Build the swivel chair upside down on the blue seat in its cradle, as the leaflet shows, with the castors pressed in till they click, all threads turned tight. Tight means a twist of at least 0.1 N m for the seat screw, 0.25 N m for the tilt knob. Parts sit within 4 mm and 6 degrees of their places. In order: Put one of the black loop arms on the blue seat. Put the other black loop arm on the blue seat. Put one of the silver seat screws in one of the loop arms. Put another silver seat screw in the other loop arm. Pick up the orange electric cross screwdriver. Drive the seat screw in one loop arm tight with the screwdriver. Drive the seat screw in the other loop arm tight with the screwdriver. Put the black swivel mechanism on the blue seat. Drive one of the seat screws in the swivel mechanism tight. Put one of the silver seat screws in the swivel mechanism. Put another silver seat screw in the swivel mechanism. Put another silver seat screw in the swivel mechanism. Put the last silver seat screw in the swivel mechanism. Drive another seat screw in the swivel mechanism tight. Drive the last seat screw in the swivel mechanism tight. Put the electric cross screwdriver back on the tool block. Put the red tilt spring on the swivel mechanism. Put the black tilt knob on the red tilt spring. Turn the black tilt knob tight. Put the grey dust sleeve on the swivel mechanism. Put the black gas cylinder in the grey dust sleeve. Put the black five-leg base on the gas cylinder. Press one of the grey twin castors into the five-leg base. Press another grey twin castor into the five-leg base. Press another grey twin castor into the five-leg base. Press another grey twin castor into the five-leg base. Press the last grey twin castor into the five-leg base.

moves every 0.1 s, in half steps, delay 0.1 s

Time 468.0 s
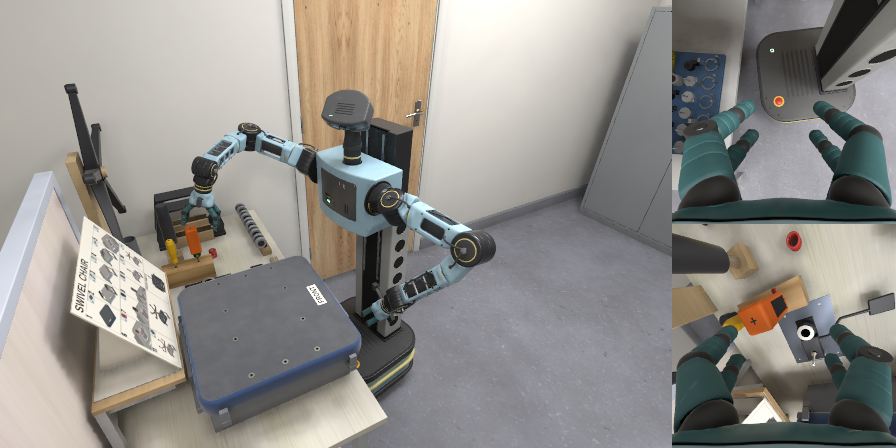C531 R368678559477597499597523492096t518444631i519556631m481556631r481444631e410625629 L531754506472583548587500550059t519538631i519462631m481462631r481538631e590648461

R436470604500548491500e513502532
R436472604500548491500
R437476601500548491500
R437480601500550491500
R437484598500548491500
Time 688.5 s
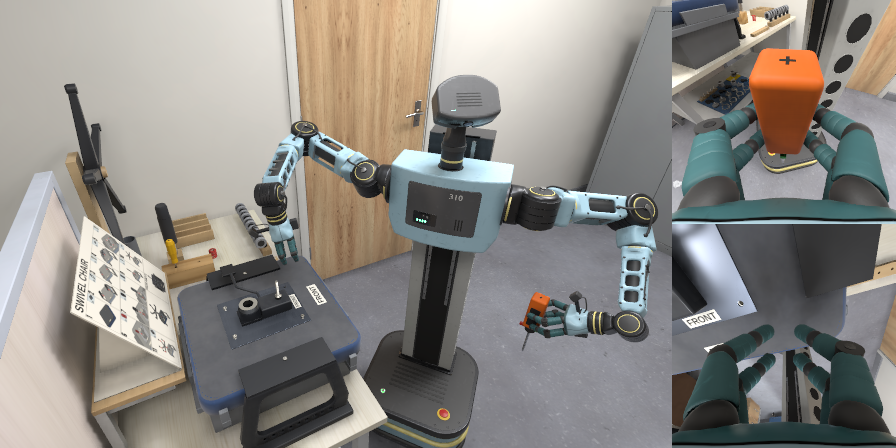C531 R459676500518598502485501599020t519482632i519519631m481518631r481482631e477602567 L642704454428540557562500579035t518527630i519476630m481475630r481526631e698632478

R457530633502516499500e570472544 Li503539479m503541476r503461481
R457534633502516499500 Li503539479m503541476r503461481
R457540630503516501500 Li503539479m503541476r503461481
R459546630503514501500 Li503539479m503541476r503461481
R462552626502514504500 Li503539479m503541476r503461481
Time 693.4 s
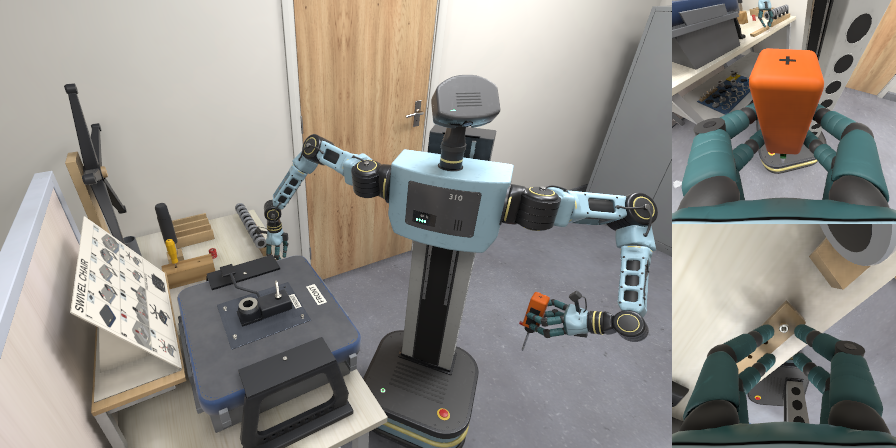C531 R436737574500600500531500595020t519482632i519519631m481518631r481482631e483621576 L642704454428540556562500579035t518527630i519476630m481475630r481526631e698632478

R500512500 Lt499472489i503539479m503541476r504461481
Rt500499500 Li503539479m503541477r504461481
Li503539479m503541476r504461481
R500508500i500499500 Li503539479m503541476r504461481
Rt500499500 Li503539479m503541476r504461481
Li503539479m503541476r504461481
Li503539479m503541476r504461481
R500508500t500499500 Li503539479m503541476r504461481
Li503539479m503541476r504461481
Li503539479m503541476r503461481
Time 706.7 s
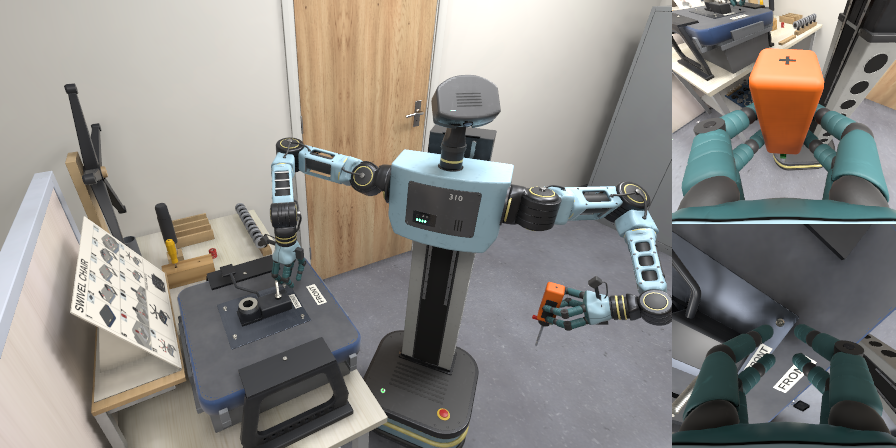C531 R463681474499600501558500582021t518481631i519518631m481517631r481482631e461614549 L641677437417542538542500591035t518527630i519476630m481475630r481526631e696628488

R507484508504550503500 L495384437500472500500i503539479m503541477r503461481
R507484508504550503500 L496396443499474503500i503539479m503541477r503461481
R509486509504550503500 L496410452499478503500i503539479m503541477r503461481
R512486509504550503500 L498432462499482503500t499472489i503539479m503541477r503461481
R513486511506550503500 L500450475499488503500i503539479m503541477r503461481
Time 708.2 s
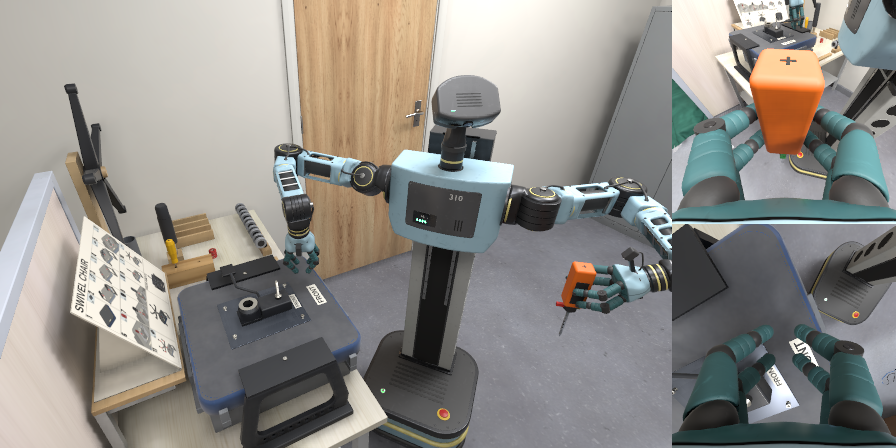C531 R474675481501598519600500494021t518481631i519518631m481517631r481482631e459619545 L640653424411541520522500597035t517527630i519476630m481475630r481526631e696625488

R551510527525544495500 Li503539479m503541477r503461481
R558518532526542493500 Li503539479m503541476r503461481
R569528538529538491500 Li503539479m503541476r503461481
R577538545532536487500 Li503539479m503541476r503461481
R587552555535528485500 Li503539479m503541476r503461481
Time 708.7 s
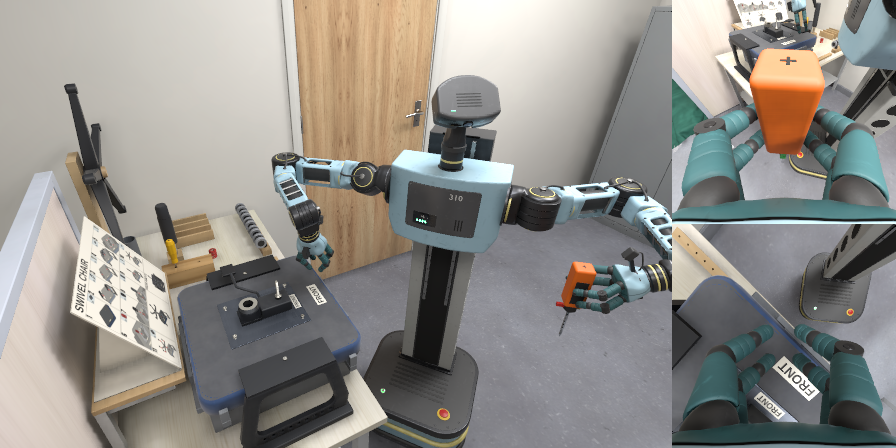C531 R488679488515592536592500462021t518481631i519518631m481517631r481482631e457626542 L640653424411541520522500597035t517527630i519476630m481475630r481526631e696625488

R593564561536522483500 Li503539479m503541476r503461481
R593574570535510481500e503548485 Li503539479m503541476r503461481
R590582574535502481500e503554485 Li503539479m503541476r503461481e500508500
R588586577533494482500 Li503539479m503541476r503461481
R583588577530488484500 Li503539479m503541476r503461481
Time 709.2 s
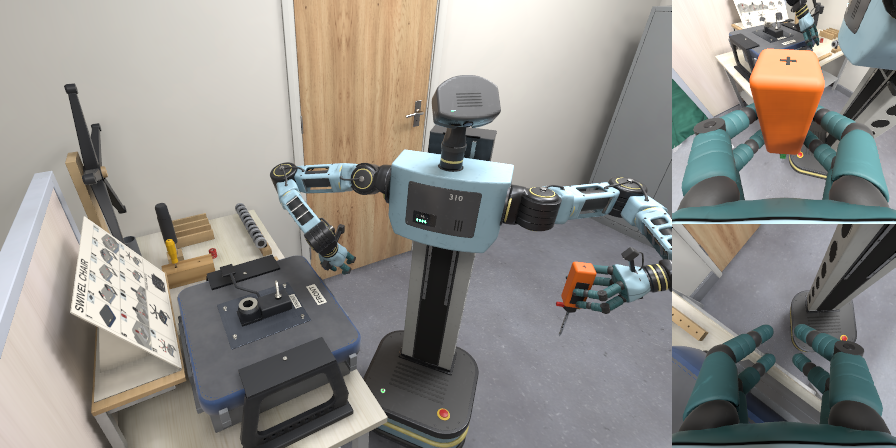C531 R507694502528578556589500455021t518481631i519518631m481518631r481482631e458637539 L640653424411542520522500597035t517527630i519476630m481475630r481526631e696626488

R578590580527484487500 Li503539479m503541476r503461481
R575592582526480488500 Li503539479m503541476r503461481
R569594585525476491500 Li503539479m502541476r503461481
R568596586523472492500 Li503539479m502541476r503461481
R564596588521470493500 Li503539479m502541476r503461481
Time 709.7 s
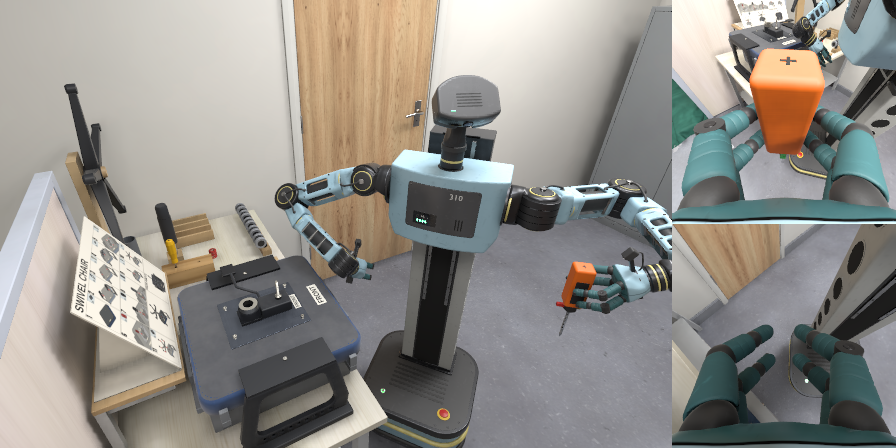C531 R521711518526564573594500466021t518481631i519518631m481518631r481482631e464655536 L640653424411542520522500597035t517527630i519476630m481475630r481526631e696626488

R564596588521470493500 Li503539479m502541476r503461481
R561596590519468494500 Li502539479m502541476r503461481
R559596591519468497500 Li502539479m502541476r503461481
R553590585515468499500 Li502539479m502541476r503461481
R547582577513470499500 Li502539479m502541476r503461481
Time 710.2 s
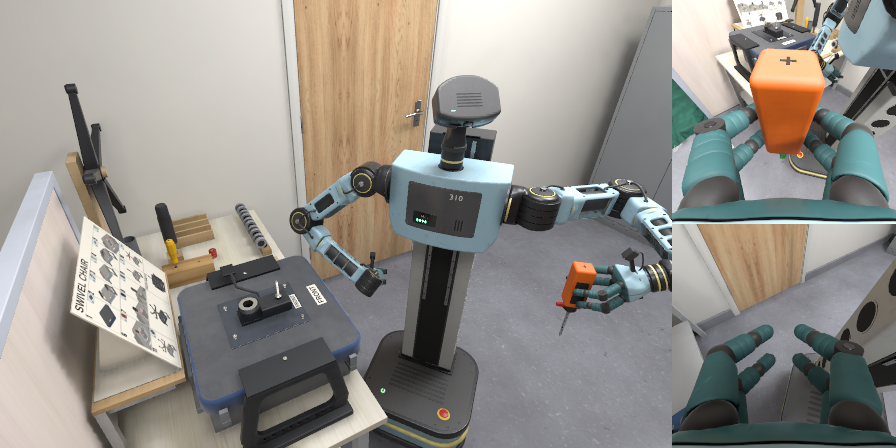C531 R533731536511550586599500488021t518481631i519518631m481518631r481482631e476673534 L640653424411542520522500597035t517527630i519476630m481475630r481526631e696626488

R537566564511476499500 Li502539479m502541476r503461481
R529550548506482499500 Li502539479m502541476r503461481
R518534533504488500500 Li502539479m502541476r502461481
R512522521502492499500 Li502539479m502541476r502461481
R506512511500496500500 Li502539479m502541476r502461481
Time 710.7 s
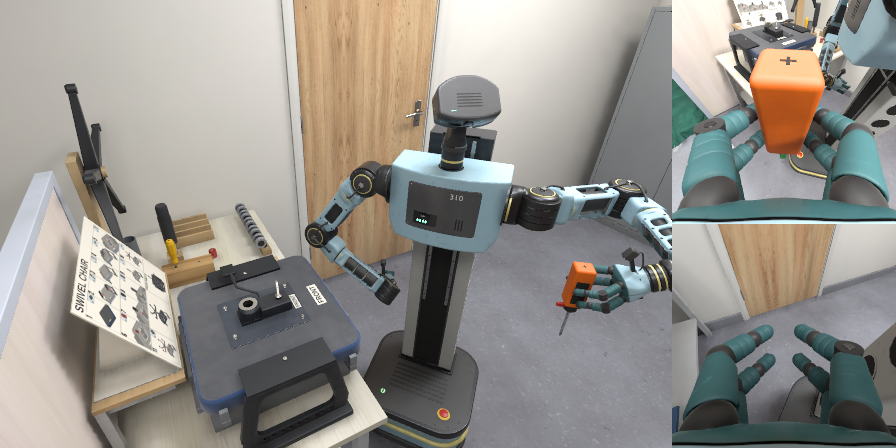C531 R540743548497543590600500503021t518481631i519518631m481518631r481482631e486680532 L640653424411541520522500597035t517527630i519476630m481475630r481526631e696626488

Li502539479m502541476r502461481
Li502539479m502541476r502461481
Li502539479m502541476r502461481
Li502539479m502541476r502461481
Li502539479m502541476r502461481
Li502539479m502541476r502461481 B500498500
Li502539479m502541476r502461481 B498493499
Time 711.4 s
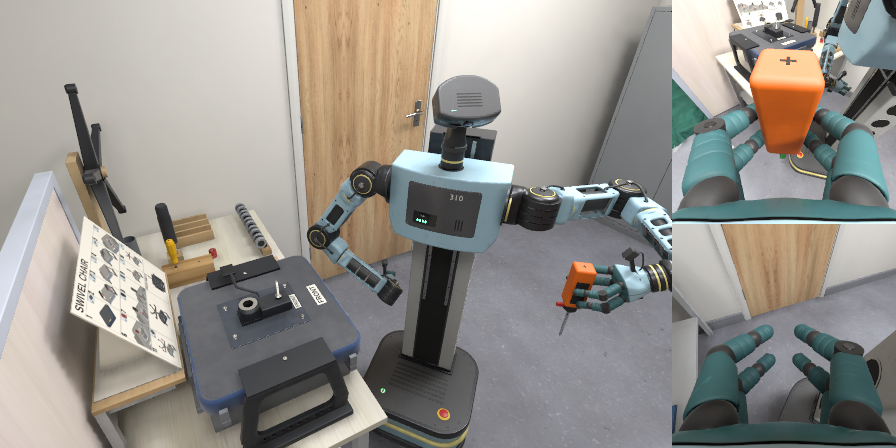C531 R540744549496543590600500504021t518481631i519518631m481518631r481482631e486681533 L640653424411541520522500597035t517527630i519476630m481475630r481526631e696626489

Li502539479m502541476r502461481 B495485497
Li502539479m502541476r502461481 B492476495
R496502505 Li502539479m502541476r502461481 B490468494
Li502539479m502541476r502461481 B488460493
Li502539479m502541476r502461481 B486454491
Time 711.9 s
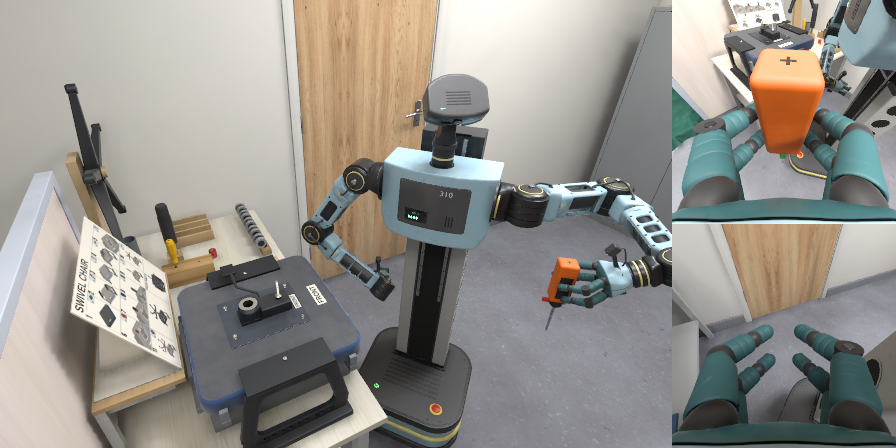C531 R530744559498543590600500502021t518481631i519518631m481518631r481482631e475680544 L628653433412541522524500597035t517527630i519476630m481475630r481526631e685626497

Li502539479m502541476r502461481 B483448490
Li502539479m502541476r502461481 B482443489
Li502539479m502541476r502461481 B480438488
Li502539479m502541476r502461481 B479435487
Li502539479m502541476r502461481 B479433487
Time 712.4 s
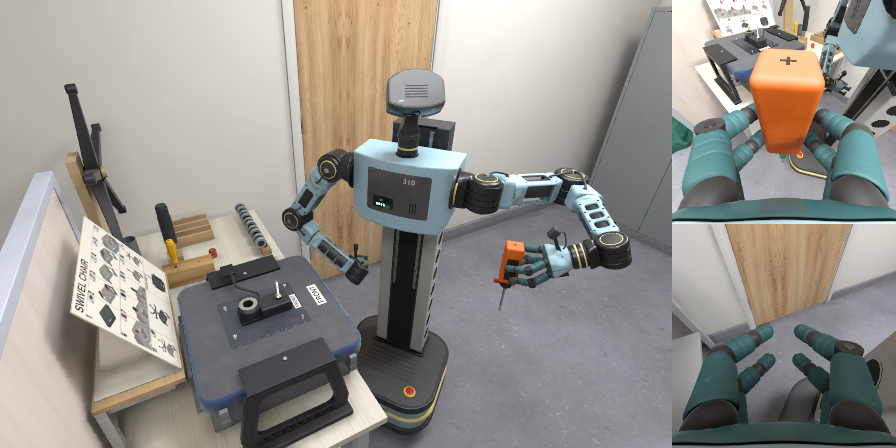C531 R508744584502543590600500498021t518481631i519518631m481518631r481482631e453681571 L601653453413541526528500596035t517527630i519476630m481475630r481526631e660626515

Li502539479m502541476r502461481 B479432487
Li502539479m502541476r502461481 B479432488
Li502539479m502541476r502461481 B479434488
Li502539479m502541476r502461481 B480436488
Li502539479m502541476r502461481 B481440488
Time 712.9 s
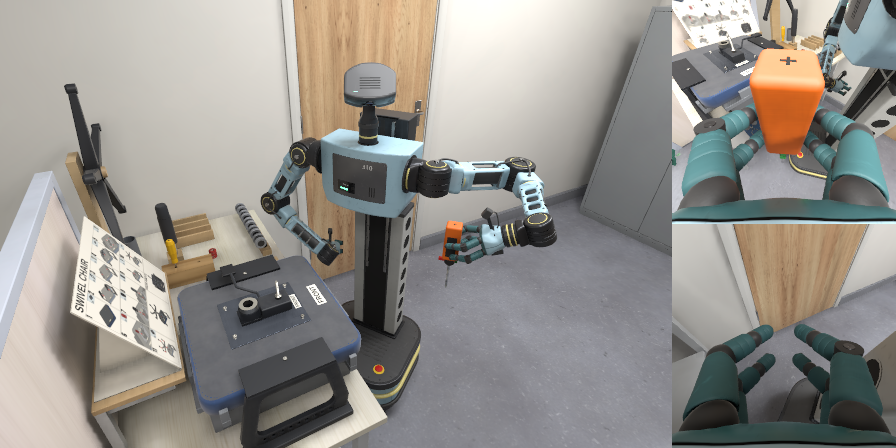C531 R484744613506543590600500493021t518481631i519518631m481518631r481482631e429681603 L570653478414541530533500595035t517527630i519476630m481475630r481526631e633626537

Li502539479m502541476r502461481 B482444489
Li502539479m502541476r502461481 B484450490
Li502539479m502541476r502461481 B486456492
Li502539479m502541476r502461481 B488463493
Li502539479m502541476r502461481 B491471495
